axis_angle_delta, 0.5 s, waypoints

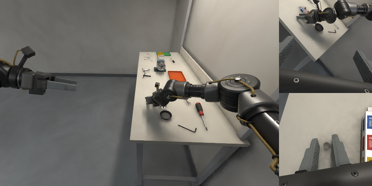R 741 -52 18, 69 21 -70, 30 -96 0, 24. L 475 259 314, 35 -85 -40, -79 -49 37, 110. Camera 137 3 543, 79 3 -61, 4 -100 0

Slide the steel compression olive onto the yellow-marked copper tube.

right position: 0.0 0.0 0.0; rotation: 0.28 -0.19 -0.94 0.4; gripper: 0.0
left position: 0.0 0.0 0.0
